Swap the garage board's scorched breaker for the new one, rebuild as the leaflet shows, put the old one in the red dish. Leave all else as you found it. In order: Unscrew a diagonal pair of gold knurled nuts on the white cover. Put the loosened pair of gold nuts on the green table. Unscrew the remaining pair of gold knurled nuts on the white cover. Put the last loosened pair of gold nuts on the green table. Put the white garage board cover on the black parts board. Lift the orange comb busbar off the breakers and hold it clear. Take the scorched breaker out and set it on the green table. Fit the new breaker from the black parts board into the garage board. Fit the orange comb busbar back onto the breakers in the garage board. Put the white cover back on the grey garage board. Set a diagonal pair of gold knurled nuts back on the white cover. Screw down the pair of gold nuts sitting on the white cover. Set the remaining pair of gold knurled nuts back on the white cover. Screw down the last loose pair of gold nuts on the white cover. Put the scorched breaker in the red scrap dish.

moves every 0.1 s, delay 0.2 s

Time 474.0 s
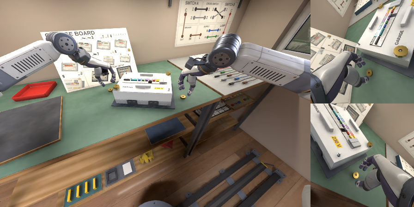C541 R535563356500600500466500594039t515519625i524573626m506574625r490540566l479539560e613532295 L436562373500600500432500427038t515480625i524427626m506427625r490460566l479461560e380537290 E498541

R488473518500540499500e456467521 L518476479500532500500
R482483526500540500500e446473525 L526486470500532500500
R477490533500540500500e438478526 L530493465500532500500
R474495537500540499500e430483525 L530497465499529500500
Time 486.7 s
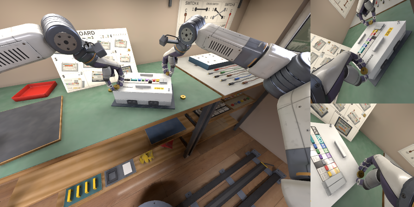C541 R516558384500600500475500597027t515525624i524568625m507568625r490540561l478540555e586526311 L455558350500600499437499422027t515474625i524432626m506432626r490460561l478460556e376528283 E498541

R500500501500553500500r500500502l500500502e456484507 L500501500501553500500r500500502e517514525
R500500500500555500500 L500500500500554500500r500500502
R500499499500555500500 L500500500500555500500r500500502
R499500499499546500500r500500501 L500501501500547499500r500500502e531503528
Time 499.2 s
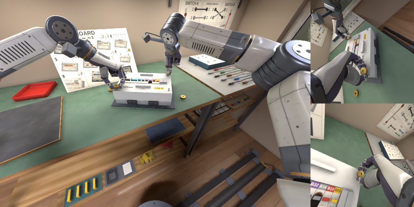C541 R516558384501600500504500600018t516530624i524563625m506563625r491540561l479541555e584527312 L455558350500600500418500443018t514471624i524438625m506437625r490460562l479461556e376530284 E498541

R500500500500448500500 L500500500500447500500
R500500500500447500500i498492498r499501498l500501498 L499500500500446500500r500499497l500499498
R500500501500446501500 L500500500500446500500e529470514
R500500500500446501500 L500500500500446500500
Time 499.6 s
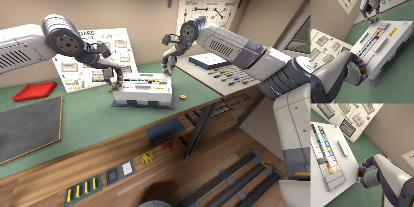C541 R516558384501600500435501576018t516530625i524563625m506563625r491540558l479541553e588536313 L455558350500600500478500402018t514471624i523439625m506437625r490460559l479460554e380520283 E498541

R500500500501452500500t500516495r500501499l500500499 L500499499500452501500r500499499l500499498
R499500500501458500500 L500499499499458501500e535480516
R499500500500462500500 L500499499499462501500
R499500499500472499500r500502499 L500499499499472501500r499499499
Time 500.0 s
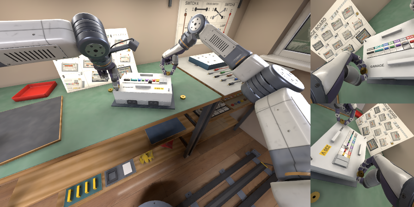C541 R516558384500600500402500522018t516530625i524563626m506563625r490541557l478542552e579539317 L455558350501600501541500409018t514471624i523439625m506437625r490459557l479459552e391512288 E498541

R499500499500486499500 L500500499499487500500
L500500499500496500500
hold
hold
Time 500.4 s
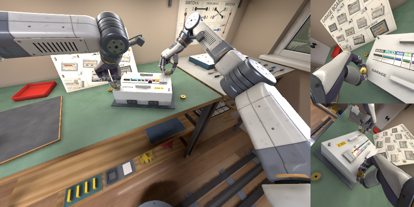C541 R516558384499600499402499482018t516530625i524563625m506562625r490543556l478542551e563536320 L455558350500600500573500431018t515471624i524438625m506437625r490458556l478459551e400507293 E498541

R500501500501504499500t500512496i499495498m500496498 L500500499499504500500t501490498i499506498m500506498
R500501500501509499500t500503499i500499499m500499499e519502498 L500500499499509500500t500497499i500502499m500502499
R501501500500523499500t500499500i500502500m500501500 L500501499500522500500t500501500i500499500m500499500
R500500500500536500500t501497500i500504500m500503500 L500501499500535499500t499504500i500497500m500496500e471512485
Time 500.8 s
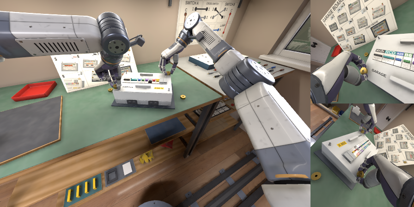C541 R516558384500600500401500484018t515530625i523563625m506562625r490543556l478542551e564536320 L455558350500600500572500430018t515471624i524438625m506437625r490458556l478459551e400507293 E498541

R500501500500544500500t501496500i500504500m500504500 L500500500500544499500
R500500500501550500500i500503500e542495485 L500499500500550499500
R500499500501552500500r500499501l500499501 L500500500500552500500t500500499
R500499499501552501500r500499502l500500503 L499500499501552500500t500499500i500498500m500499500r500500503l500500503
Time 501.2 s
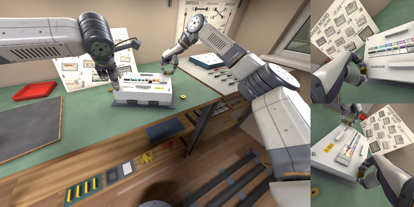C541 R516558384501600499407501537026t515526625i524567625m506566625r490543556l478542551e585537315 L455558350500600499526499403025t515474624i524435625m506434625r490458556l478459551e386515286 E498541

R499501500500552501500r500498506l500499503e506479491 L499501500501552499500r500501504l500501503e478527489
R499500501500552501500t500501500r500499504l501498506 L499501501500552499500t500500501i500498500m500499500r500501503l501503504
R499499500500551501500r500499506 L499500501500551499500r501503504l501502505
R500499500500552500500r500499505l500500503e474478503 L500500501500552499500r500502504l500500503
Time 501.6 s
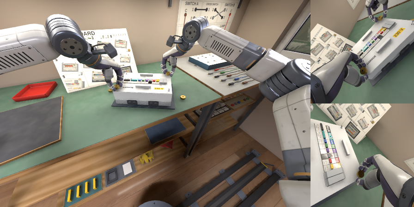C541 R516558384501600500448500586028t516525624i524568625m506568625r490542558l478541553e589532312 L456558350499600500462500408026t515474624i524433625m506433625r490458559l478459553e378524282 E498541

R500500501500553500500l500500502 L500500501500553500500l500500503
R500500501500554500500 L500500501500554500500r500500502
R500501500500554500500r500500501e450488508 L500501500500554500500r500500502l501500502e524510529
R500501500500555500500l501500501 L500501500500554500500
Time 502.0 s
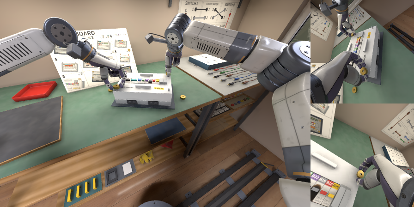C541 R516558384500600500528500596027t516526624i524568625m506568625r490540565l478539558e576522314 L455558350500600500406500466027t515474625i524433625m506432625r490461563l478461558e380534290 E498541

R499499499500549500500 L500500500500548500500
R499500499499529500500 L501500500500529499500r500499501
R500501499499510500500 L501500500500511500500
R500500499
